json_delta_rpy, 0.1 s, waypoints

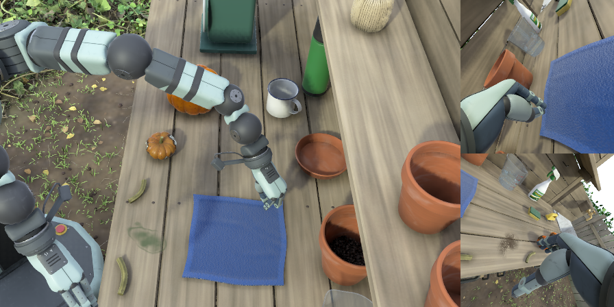R 581 2 1072, 0 0 -100, 100 0 0, 81, tips 13 -10 103, 18 89 104, 3 90 105, -11 90 102. L 650 448 945, 2 1 -100, -100 5 -2, 0, tips 8 -37 103, 16 -41 105, 5 -37 60, -9 -34 53. Camera 1013 -95 1909, -43 47 -77, 71 71 5

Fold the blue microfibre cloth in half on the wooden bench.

{"right": {"position": {"x": -0.1, "y": 0.4, "z": -0.1}}, "left": {"position": {"x": 0.1, "y": 14.1, "z": 0.0}, "rotation": {"roll": 0.2, "pitch": -0.1, "yaw": -0.2}, "grip": 0.30, "thumb": {"thumb_x": 3.0, "thumb_y": 27.0, "thumb_z": 1.0}, "index": {"index_x": -1.0, "index_y": -30.0, "index_z": 2.0}, "middle": {"middle_x": 0.0, "middle_y": 0.0, "middle_z": 3.0}, "ring": {"ring_x": 0.0, "ring_y": 0.0, "ring_z": 2.0}}}
